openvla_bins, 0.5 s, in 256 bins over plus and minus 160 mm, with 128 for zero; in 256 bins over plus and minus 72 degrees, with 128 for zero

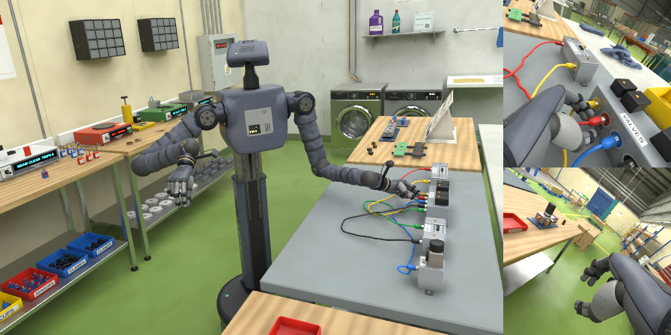R -224 122 1336, 4 100 -2, -21 -1 -98, 33, tips 15 23 125, 24 71 126, 6 71 125, -10 41 66, -21 39 60. L 698 124 1684, 75 60 -27, -53 30 -79, 20, tips 12 -30 124, 22 -66 126, 7 -65 125, -10 -43 57, -22 -42 51. Base. Camera 778, -8 -94 -33

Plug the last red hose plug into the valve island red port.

128 128 128 128 128 128 87 128 128 128 128 128 128 128 128 128 128 128 128 128 128 128 122 129 131 119 138 111 60 129 129 129 129 128 128 127 128 128 128 131 137 129 130 133 128 128 128
